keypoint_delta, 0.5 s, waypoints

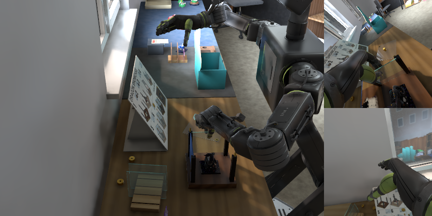R 28 477 1236, -50 47 -72, -86 -35 37, 96, tips 15 -12 123, 21 106 124, 4 106 125, -13 107 122, -28 104 102. L 166 815 1067, 1 98 18, 3 18 -98, 10, tips 14 -35 124, 23 -59 125, 6 -60 124, -10 -42 57, -21 -38 55. Camera 1754, -1 54 84, 100 2 0

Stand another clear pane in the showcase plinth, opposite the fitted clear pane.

R500500500500500500500500500 L500475500500501494500499506t500503500i500497500m500497500r500501507l501499503
